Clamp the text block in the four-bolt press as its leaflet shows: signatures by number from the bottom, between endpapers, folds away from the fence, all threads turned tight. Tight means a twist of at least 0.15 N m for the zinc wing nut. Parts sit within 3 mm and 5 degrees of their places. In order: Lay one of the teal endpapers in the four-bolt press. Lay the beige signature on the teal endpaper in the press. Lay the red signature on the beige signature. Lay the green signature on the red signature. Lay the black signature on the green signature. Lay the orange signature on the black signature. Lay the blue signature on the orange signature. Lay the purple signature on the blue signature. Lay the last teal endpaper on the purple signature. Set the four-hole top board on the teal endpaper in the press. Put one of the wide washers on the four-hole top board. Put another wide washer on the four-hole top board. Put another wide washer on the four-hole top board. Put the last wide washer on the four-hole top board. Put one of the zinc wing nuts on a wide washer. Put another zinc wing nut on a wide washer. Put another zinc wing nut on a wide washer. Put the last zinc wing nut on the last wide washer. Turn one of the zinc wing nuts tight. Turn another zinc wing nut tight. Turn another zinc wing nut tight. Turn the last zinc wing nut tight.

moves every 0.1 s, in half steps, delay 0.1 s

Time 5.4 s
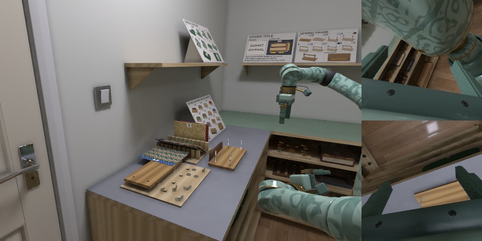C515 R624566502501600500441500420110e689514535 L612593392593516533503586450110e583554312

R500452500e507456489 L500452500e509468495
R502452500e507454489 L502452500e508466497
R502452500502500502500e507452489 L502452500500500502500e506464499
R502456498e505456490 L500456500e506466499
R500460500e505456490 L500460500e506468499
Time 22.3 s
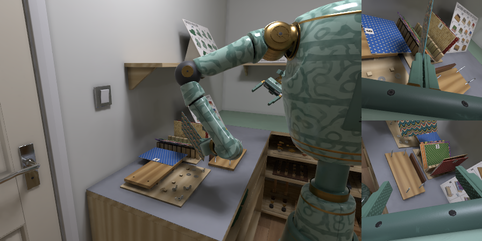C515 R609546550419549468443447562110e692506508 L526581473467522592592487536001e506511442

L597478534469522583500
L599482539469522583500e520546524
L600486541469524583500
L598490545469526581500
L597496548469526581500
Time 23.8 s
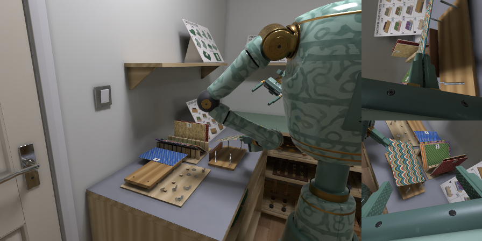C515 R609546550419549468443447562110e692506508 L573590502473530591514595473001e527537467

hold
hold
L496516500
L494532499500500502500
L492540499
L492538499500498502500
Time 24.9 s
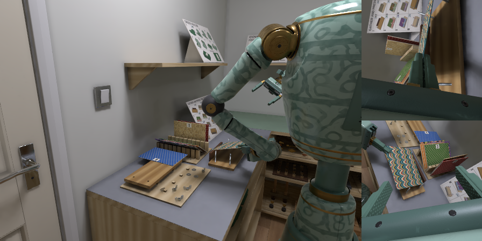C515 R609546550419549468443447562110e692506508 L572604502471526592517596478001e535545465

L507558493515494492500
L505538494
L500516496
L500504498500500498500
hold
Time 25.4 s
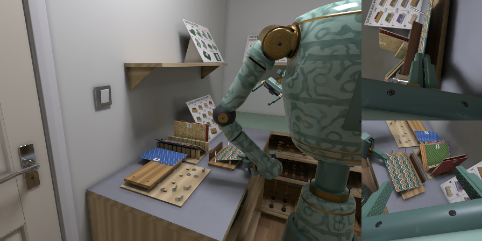C515 R609546550419549468443447562110e692506508 L573615501470519593521597487001e542550461

L500500500500500500500
hold
L500500500500500500540
L498498502500500500540
L494498503500500500540
L494500503500500500540
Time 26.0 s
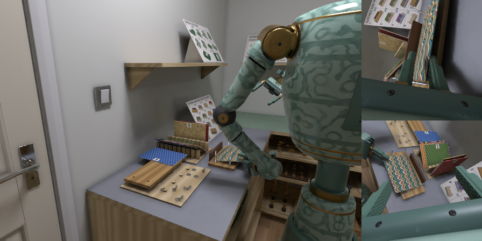C515 R609546550419549468443447562110e692506508 L573615501470519593521597488044e542550461

L502500498500500500537
L528500485
L549498477e529516491
L548494501
L538492536
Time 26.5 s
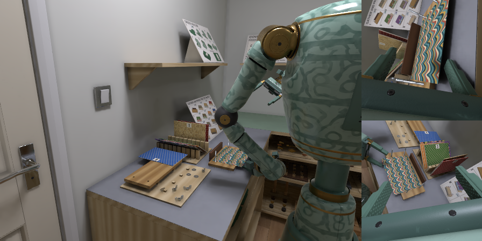C515 R609546550419549468443447562110e692506508 L577615499470519593521597487084e545552460

L531492553
L528492555
L531490553
L527490551
L504494539
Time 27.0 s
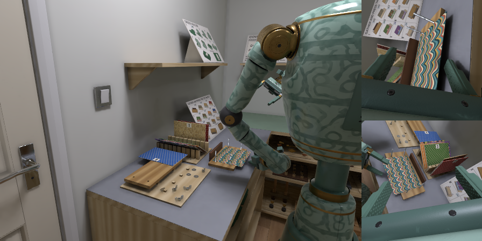C515 R609546550419549468443447562110e692506508 L586613512469519593521597488084e551553468

L479498524
L479500512
hold
hold
hold
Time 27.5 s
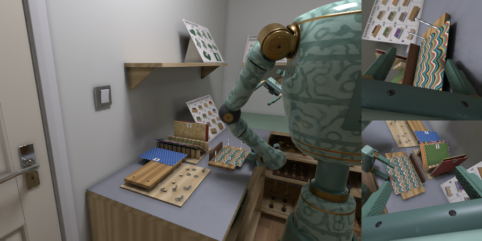C515 R609546550419549468443447562110e692506508 L585612518469519593521597488084e550551472

hold
hold
L496500500
L496498502
L494498503
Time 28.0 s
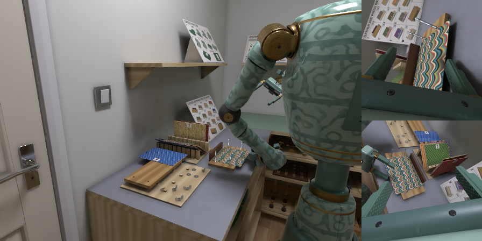C515 R609546550419549468443447562110e692506508 L584612518469519593521597488084e550551472

L494500503
L494500503
L496498504
L500500500
L500500498
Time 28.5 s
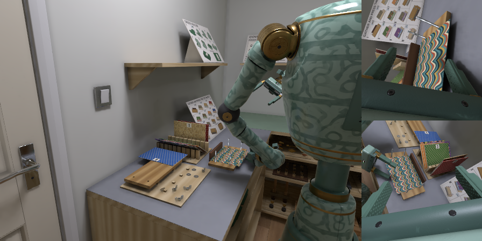C515 R609546550419549468443447562110e692506508 L583612519470519593522597487084e549550472

hold
hold
hold
hold
L519474490
L534448481500500498500
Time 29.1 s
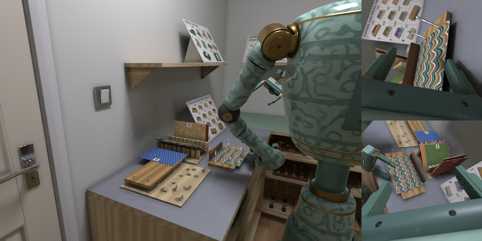C515 R609546550419549468443447562110e692506508 L585610518469519593521597487084e549550472

L515430492499490492500
L483422512500474484500
L446428537503456470500
L416440555505442456460
L401450564510436447460
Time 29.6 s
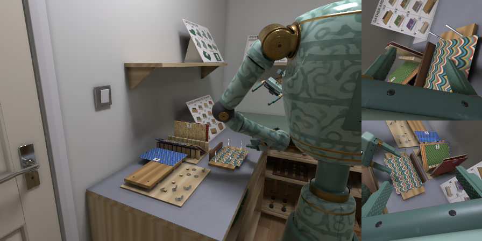C515 R609546550419549468443447562110e692506508 L580594521452526584540592495084e543548469

L397456564514436445460e468480499
L397462562520438446463e472480503
L397466564522438446500e475480507
L399472564523440450500e479480512
L399474564525444454500e482476518
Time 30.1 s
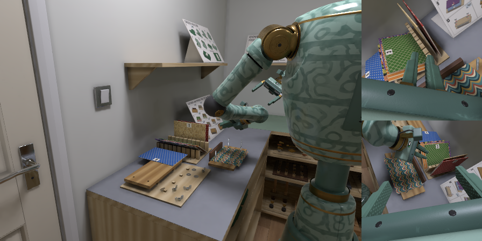C515 R609546550419549468443447562110e692506508 L549584540428548551569556545014e533541470

L399476566525448458500
L400478568524452460500
L400482568522458464500
L400482570519464468500
L402484572519474472500
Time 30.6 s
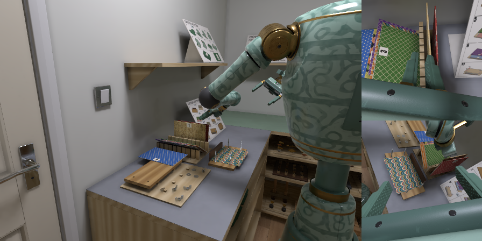C515 R609546550419549468443447562110e692506508 L522579558430564531554520582014e529534477

L404486572517480474500
L408488569512488477500
L419494562510494481500
L443512542507498489500
L469526523
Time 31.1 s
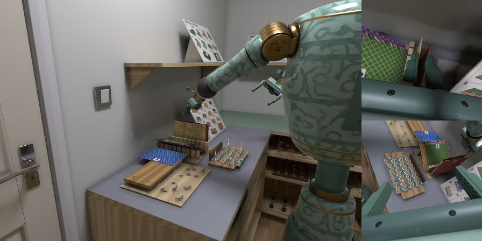C515 R609546551419549468443447562110e692506508 L499578575439574530545501589014e528525487

L487522509
hold
hold
hold
hold
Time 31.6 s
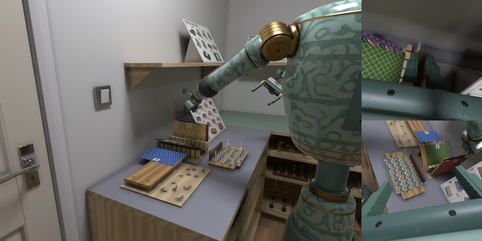C515 R609546550419549468443447562110e692506508 L498581576439573531546500589014e530526488

L497508494
L493518487
L495522489
L498522496
L502524500
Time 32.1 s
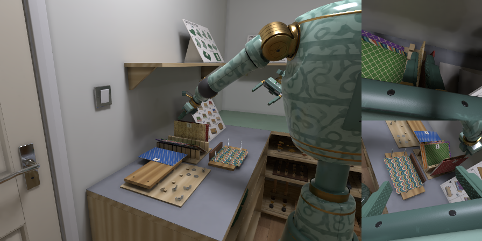C515 R609546550419549468443447562110e692506508 L497586574439573531546500589014e530527487

L502524500
L502524500
L500520498
L500512498
hold
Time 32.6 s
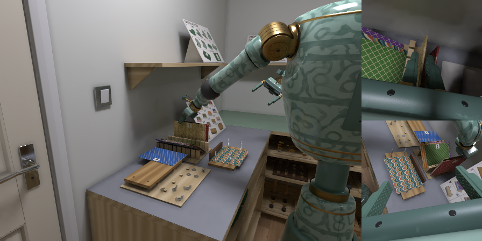C515 R609546550419549468443447562110e692506508 L497591574439573531546501589014e532528489

hold
L500498500500500500487
hold
hold
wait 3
L500468498502500498500
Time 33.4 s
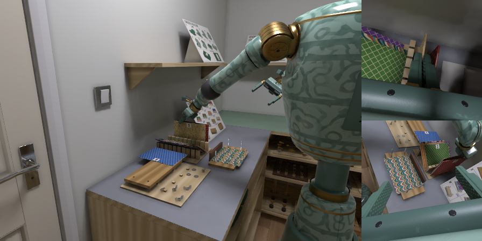C515 R609546550419549468443447562110e692506508 L497591574439573531546501589003e532528489

L498436496
L495420489
L493416487
L488410479
L489410467
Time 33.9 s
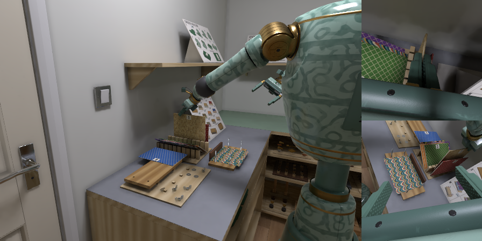C515 R609546550419549468443447562110e692506508 L496577573440573532546499589003e525524484

L512432459496502504500
L543460458489506507500
L579490456483514512500
L605510455480522516500
L617520454478532520500
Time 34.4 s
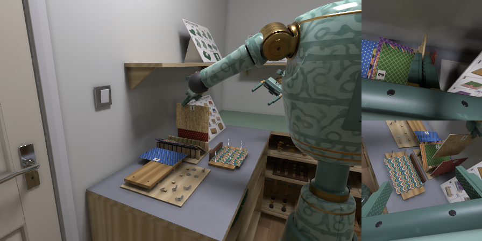C515 R609546550419549468443447562110e692506508 L507563562438572531553510584003e519522477

L620520452475540524500
L618518450475548526500
L620520450475554530500
L618520450476560534500
L618520450476564538500
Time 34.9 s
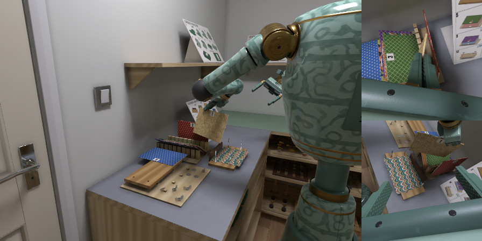C515 R609546550419549468443447562110e692506508 L539568550437565543576541550003e524530475

L618522450477568542500
L616526452481568546500
L613530454487570551500
L613536454490570553500
L613544454494568556500e544522525
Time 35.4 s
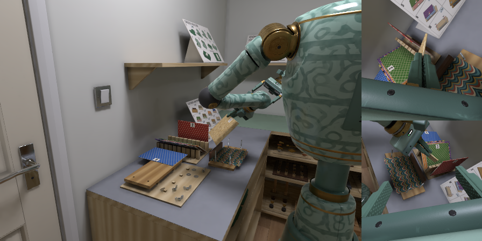C515 R609546550419549468443447562110e692505508 L570575538449549570563577492003e532537476

L607550457498562556500e549522531
L590558463503554549500
L569562473506542535500
L534562487504526521500
L500556502501510508500
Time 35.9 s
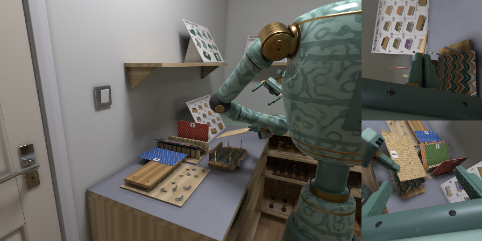C515 R609546550419549468443447562110e692506508 L594589529472530591517595474003e544543482

L489534505
L496512502
hold
hold
hold
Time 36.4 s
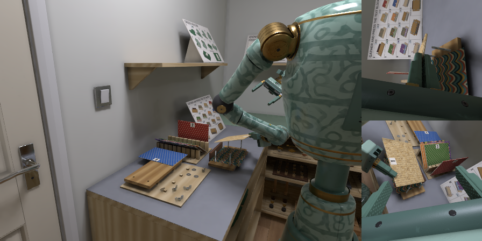C515 R609546550419549468443447562110e692506508 L593595529473530591515595473003e545543482

hold
L498516500500500502500
L496532498
L496540496500500504500
L498538498
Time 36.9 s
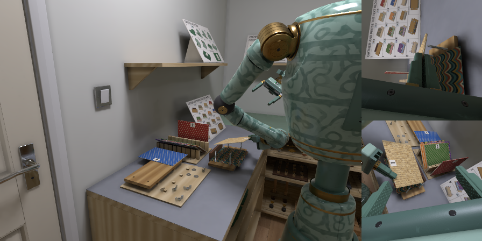C515 R609546550419549468443447562110e692506508 L592601529472530591513595473003e547544482

L502526502500500500500
L502514504502500498500
L502518500509498495500
L502530498515496492500
L502536496517494492500
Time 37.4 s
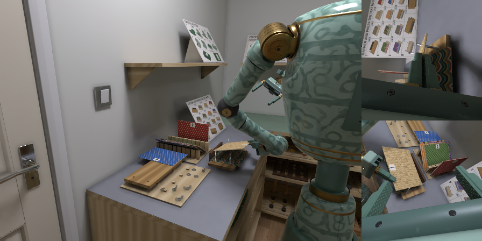C515 R609546550419549468443447562110e692506508 L592608529472525593517596480003e552548480

L502534496515494492500
L500522498509498495500
L498510498502500498540
L496504500500500500540
L494500501500500500540
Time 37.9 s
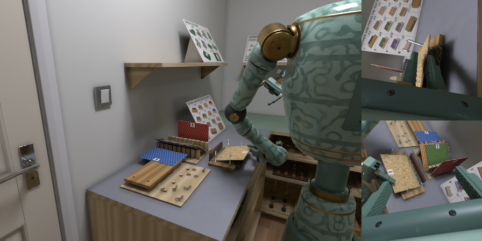C515 R609546550419549468443447562110e692506508 L592614529471519594522597487043e557551477

L496498502500500500540
L502498500500500500534
L519500490
L529500477
L512494461
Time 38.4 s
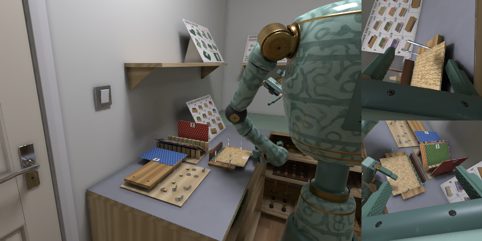C515 R609546550419549468443447562110e692506508 L594613528471519594522597487088e558552477

L485490450e476502479
L469488447e466498476
L467490450
L468492477
L468496503
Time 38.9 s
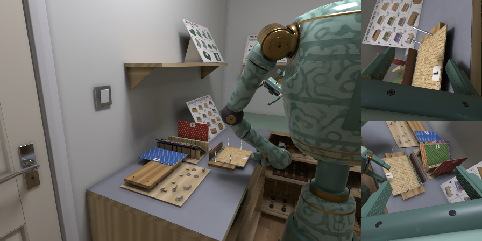C515 R609546550419549468443447562110e692505508 L590611516471519594522597487088e553552471

L468498517
L468500517
L481500510
hold
hold
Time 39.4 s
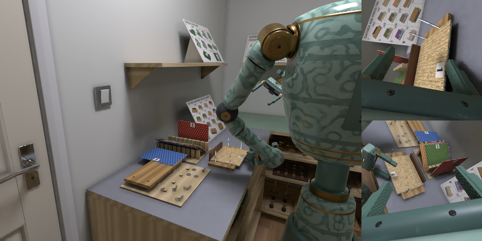C515 R609546550419549468443447562110e692506508 L583611519471519594522597487088e547549472

hold
L517474490
L530450483500498500500
L515432496502494496500
L486426517503490490460
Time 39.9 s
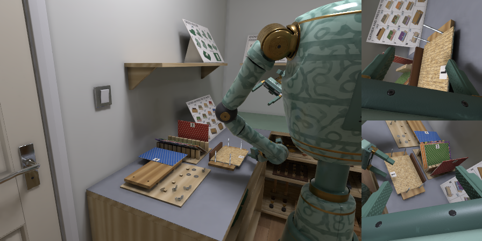C515 R609546550419549468443447562110e692506508 L587604517470519593522597487088e546549471

L449434545506482479460
L420448568507474469460e445456522
L408456575508470461474e445450522
L405458577509466455500e448448517
L406462573509462449500
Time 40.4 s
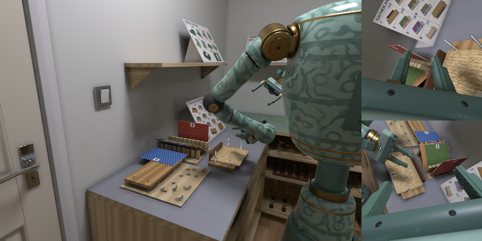C515 R609546551419549468443447562110e692506508 L569589532456524587549587500032e533540474

L404464572512458445500
L402468572512454443500
L404472572512452443500
L402474570514448441500
L400478570516444441500
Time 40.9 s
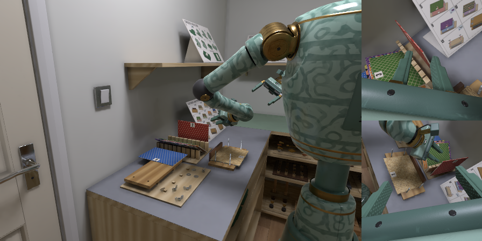C515 R609546550419549468443447562110e692506508 L543581551440542568578551536032e523527477

L400484568516440441500e493470525
L402492568514438443500
L402504568510438445500
L413514561505446450500
L446510539501466468500
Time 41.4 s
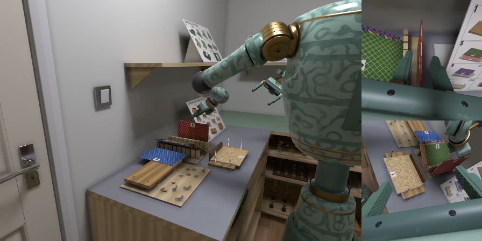C515 R609546550419549468443447562110e692506508 L515580570438568539558505582032e522521483

hold
hold
hold
hold
hold
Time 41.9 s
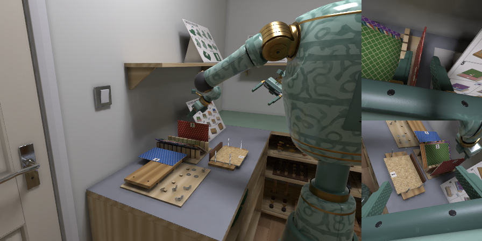C515 R609546550419549468443447562110e692506508 L511581573441573534550500587032e525520488

L496514502
L491528505
L489536505
L489534505502502502500
L491534505
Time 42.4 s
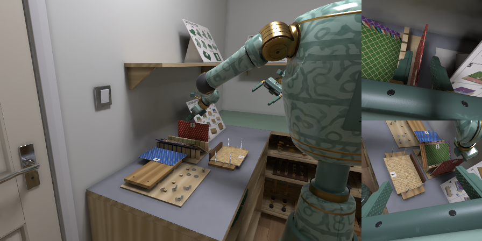C515 R609546550419549468443447562110e692506508 L509588574441573534550500586032e528523489

L492532503
L496520502
hold
L500498500
L500498500500500500468
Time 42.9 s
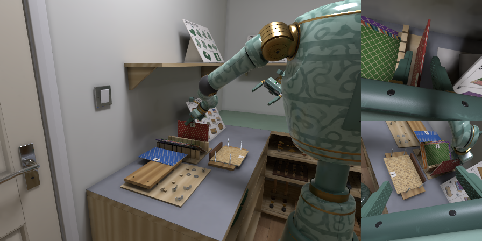C515 R609546550419549468443447562110e692506508 L508593575441573535551500586032e530524490

hold
hold
hold
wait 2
L504458496
L509418493500500498500
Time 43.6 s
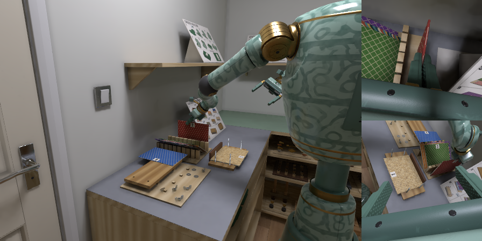C515 R609546550419549468443447562110e692506508 L508592575441573534551501586004e530524490

L511398489498502498500
L520404486496504502500
L545426473489516509500
L571454457480532516500
L588478443473548523500
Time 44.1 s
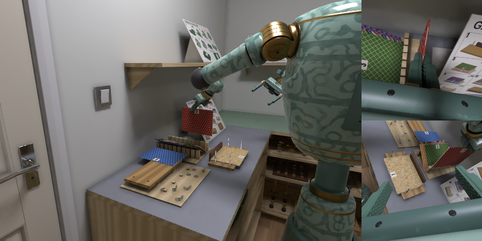C515 R609546550419549468443447562110e692506508 L516570570442573536558507581004e521517486

L597494436473560529500
L601508434474566533500
L599518434476568538500
L599526436479570542500
L599532436483570546500e511522495
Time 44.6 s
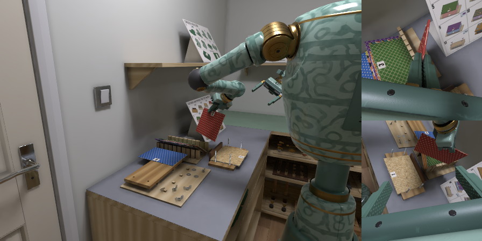C515 R609546550419549468443447562110e692506508 L545571553447565555584547526004e518518480

L599534436487568549500
L597534436491564551500
L597536436495560552500
L597536436499556552500
L597536436503552553500
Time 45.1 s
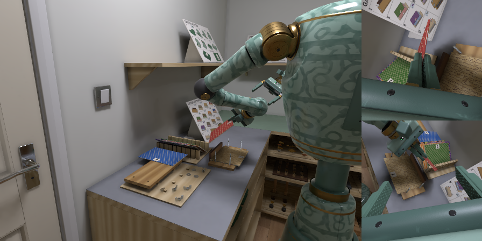C515 R609546550419549468443447562110e692505508 L568580538458549576558579480004e524527479

L593534437507546549500
L582534446508536541500
L561534458509526531500
L528542481506516517500e531520507
L500548500
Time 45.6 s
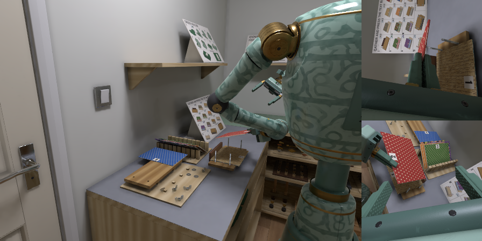C515 R609546550419549468443447562110e692505508 L590589524472531591516595473004e538541479

L491532505
hold
L498500498
L498498500500500502500
hold
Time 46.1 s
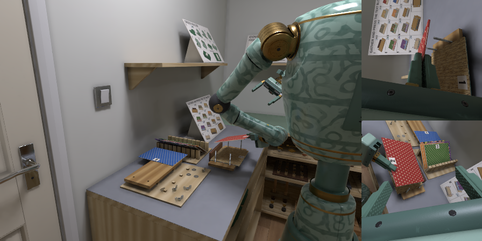C515 R609546550419549468443447562110e692506508 L588595525473530591515595473004e541542480

hold
L498516498500500502500
L496534498
L496542498500500504500
L498538498
